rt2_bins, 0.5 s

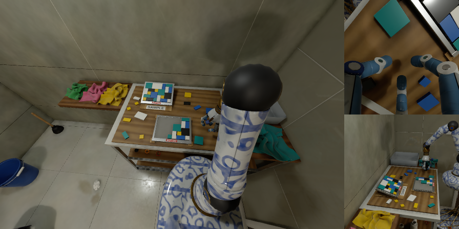R 410 -26 89, -5 17 -98, 96 29 0, 36, tips 0 -26 146, 22 13 146, -22 13 145. Base. Head 6 53. Camera 14 159 703, 60 6 -80, 11 -99 0

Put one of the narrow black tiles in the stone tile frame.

0 126 50 107 98 118 110 180 128 128 128 128 128 128 128 128 128 128 128 128 128 128
